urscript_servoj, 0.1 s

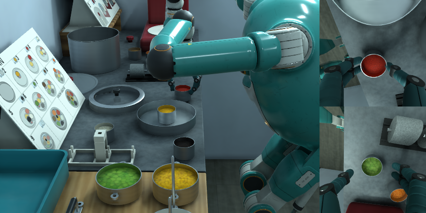R joints 113 97 -81 130 102 -82 45, 398 -286 893, 0 0 -100, 98 22 0, 88, tips 0 -53 145, 12 52 147, -12 52 147. L joints 108 40 -67 121 -90 96 87, 361 5 863, 1 0 -100, 96 -29 0, 51, tips 0 37 146, 12 -31 146, -12 -31 146. Torso joints 381. Base. Camera 327 1370 1463, 8 -89 -44, -100 -7 -3
servoj([1.9665, 1.6849, -1.4118, 2.2637, 1.7763, -1.4346, 0.7902]) # right
rq_move(78) # right
set_thumb([0.000, -0.053, 0.145]) # right
set_index([0.012, 0.052, 0.147]) # right
set_middle([-0.012, 0.052, 0.147]) # right
servoj([1.8776, 0.6928, -1.1679, 2.1135, -1.5773, 1.6783, 1.5266]) # left
rq_move(151) # left
set_thumb([0.000, 0.037, 0.146]) # left
set_index([0.012, -0.031, 0.146]) # left
set_middle([-0.012, -0.031, 0.146]) # left
set_torso([0.381])
set_base([0.000, 0.000, 0.0000])

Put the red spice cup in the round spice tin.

rq_move(77) # right
servoj([1.8789, 0.6931, -1.1666, 2.1137, -1.5754, 1.6792, 1.5268]) # left
rq_move(184) # left
set_thumb([0.000, 0.023, 0.143]) # left
set_index([0.012, -0.020, 0.144]) # left
set_middle([-0.012, -0.019, 0.144]) # left
